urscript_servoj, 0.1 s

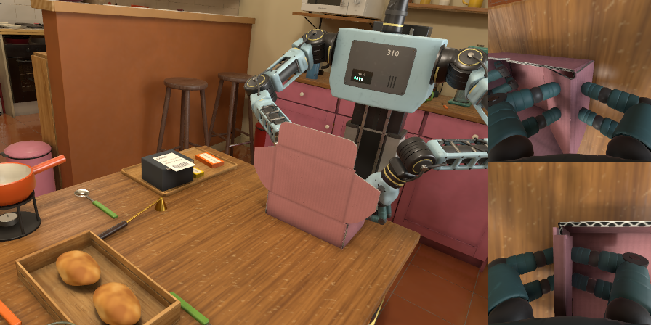R joints 53 22 -76 76 71 -95 -34, 413 -103 8, -33 -5 -94, 5 100 -7, 2, tips 19 -12 106, 19 7 104, -19 7 104, -19 -11 105. L joints 45 46 -66 101 80 -68 -50, 429 107 56, -5 -44 -90, 6 89 -44, 22, tips 19 20 110, 19 -18 110, -19 -18 110, -19 18 109. Torso joints 691. Base. Camera 1305 266 521, -79 -47 -39, -55 83 10
servoj([0.9332, 0.3917, -1.3300, 1.3350, 1.2450, -1.6579, -0.6014]) # right
rq_move(250) # right
set_thumb([0.019, -0.012, 0.106]) # right
set_index([0.019, 0.007, 0.104]) # right
set_middle([-0.019, 0.007, 0.104]) # right
set_ring([-0.019, -0.011, 0.105]) # right
servoj([0.7883, 0.8082, -1.1469, 1.7578, 1.3968, -1.1939, -0.8690]) # left
rq_move(206) # left
set_thumb([0.019, 0.020, 0.110]) # left
set_index([0.019, -0.018, 0.110]) # left
set_middle([-0.019, -0.018, 0.110]) # left
set_ring([-0.019, 0.018, 0.109]) # left
set_torso([0.691])
set_base([0.000, 0.000, 0.0000])

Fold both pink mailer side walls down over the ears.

servoj([0.9262, 0.3810, -1.3289, 1.2968, 1.2569, -1.6497, -0.6326]) # right
rq_move(255) # right
set_thumb([0.019, -0.002, 0.098]) # right
set_index([0.019, -0.005, 0.094]) # right
set_middle([-0.019, -0.005, 0.094]) # right
set_ring([-0.019, 0.005, 0.093]) # right
servoj([0.8726, 0.6906, -1.2421, 1.6904, 1.2581, -1.3515, -0.7463]) # left
rq_move(210) # left
set_thumb([0.019, 0.021, 0.110]) # left
set_index([0.019, -0.016, 0.109]) # left
set_middle([-0.019, -0.017, 0.109]) # left
set_ring([-0.019, 0.016, 0.109]) # left
set_base([0.000, 0.000, -0.0001])
